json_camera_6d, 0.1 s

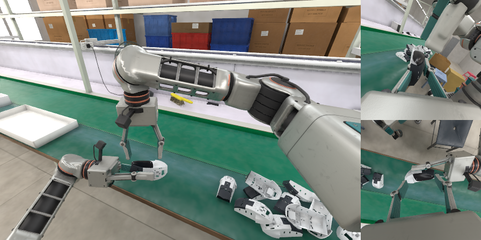R -114 104 520, -2 86 50, -100 1 -5, 84. L -101 176 542, 100 6 -3, -5 25 -97, 14. Camera 583, 0 -87 -49
{"right": {"position": [-0.114, 0.104, 0.520], "rotation": [0.046, 0.503, -0.863, -0.999, 0.010, -0.048], "gripper": 0.084}, "left": {"position": [-0.101, 0.176, 0.542], "rotation": [0.045, -0.966, -0.254, -0.047, 0.252, -0.967], "gripper": 0.014}}

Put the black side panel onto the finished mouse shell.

{"right": {"position": [-0.114, 0.107, 0.521], "rotation": [0.046, 0.503, -0.863, -0.999, 0.010, -0.048], "gripper": 0.044}, "left": {"position": [-0.101, 0.176, 0.542], "rotation": [0.045, -0.966, -0.254, -0.047, 0.252, -0.967], "gripper": 0.000}}
